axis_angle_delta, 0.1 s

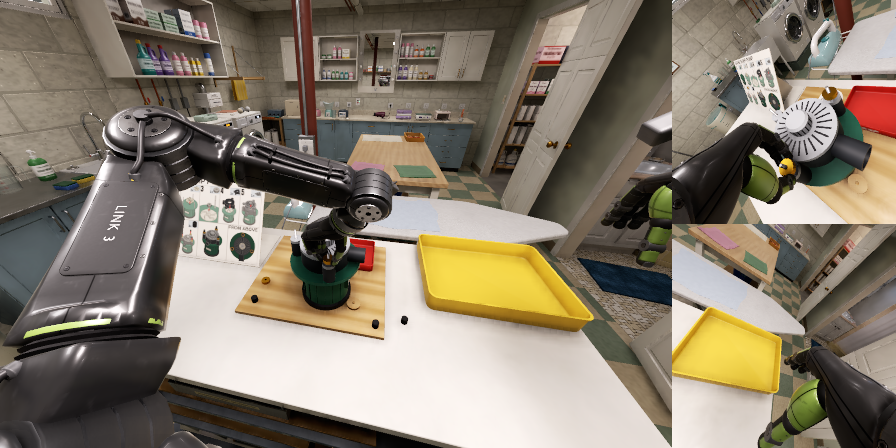R 578 -240 1209, -1 0 -100, 100 -4 -1, 96, tips 15 -12 123, 21 106 124, 4 106 125, -13 107 122, -28 104 102. L 438 236 1079, 0 0 -100, -23 -97 0, 16, tips 14 -31 124, 24 -62 125, 5 -62 124, -10 -41 56, -22 -41 51. Base. Camera 102 40 1424, 74 39 -55, 47 -88 0

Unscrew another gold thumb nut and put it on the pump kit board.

right position: 0.0 -0.1 0.0
left position: 0.1 0.1 0.3; rotation: 0.02 0.00 1.00 27.2; gripper: 0.2; thumb: 0.4 -2.1 -0.7; index: -0.1 0.9 -0.3; middle: 0.0 0.9 -0.3; ring: 0.0 -0.1 0.0; little: 0.1 0.1 0.1
base: 0.0 0.0 0.0
